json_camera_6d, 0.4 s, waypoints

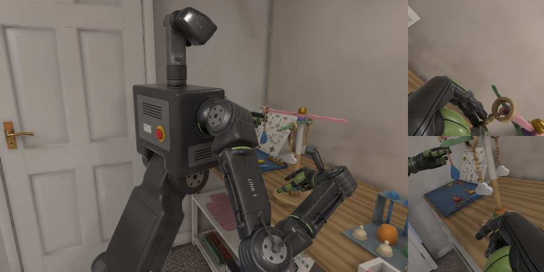R 270 160 902, -66 45 60, 52 -30 80, 47, tips 15 4 125, 16 89 126, 6 43 74, -10 40 66, -21 39 60. L 272 -77 1229, 71 19 -67, -70 21 -68, 5, tips 15 -35 125, 24 -55 125, 7 -54 125, -10 -42 56, -22 -42 51. Base. Camera 1383, 0 -96 -27
{"right": {"position": [0.270, 0.160, 0.902], "rotation": [-0.544, -0.839, 0.034, 0.520, -0.305, 0.798], "gripper": 0.047, "thumb": [0.015, 0.004, 0.125], "index": [0.016, 0.089, 0.126], "middle": [0.006, 0.043, 0.074], "ring": [-0.010, 0.040, 0.066], "little": [-0.021, 0.039, 0.060]}, "left": {"position": [0.272, -0.077, 1.229], "rotation": [-0.013, -0.959, -0.282, -0.701, 0.210, -0.682], "gripper": 0.005, "thumb": [0.015, -0.035, 0.125], "index": [0.024, -0.055, 0.125], "middle": [0.007, -0.054, 0.125], "ring": [-0.010, -0.042, 0.056], "little": [-0.022, -0.042, 0.051]}, "base": [0.000, 0.000, 0.000]}

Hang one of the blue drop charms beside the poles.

{"right": {"position": [0.270, 0.160, 0.902], "rotation": [-0.544, -0.838, 0.034, 0.520, -0.305, 0.797], "gripper": 0.047, "thumb": [0.016, 0.004, 0.125], "index": [0.015, 0.089, 0.126], "middle": [0.006, 0.043, 0.074], "ring": [-0.010, 0.040, 0.065], "little": [-0.021, 0.039, 0.060]}, "left": {"position": [0.317, -0.064, 1.185], "rotation": [-0.015, -0.959, -0.282, -0.698, 0.212, -0.684], "gripper": 0.000, "thumb": [0.016, -0.048, 0.120], "index": [0.022, -0.050, 0.124], "middle": [0.006, -0.049, 0.123], "ring": [-0.011, -0.042, 0.056], "little": [-0.021, -0.041, 0.051]}, "base": [0.000, 0.000, 0.000]}
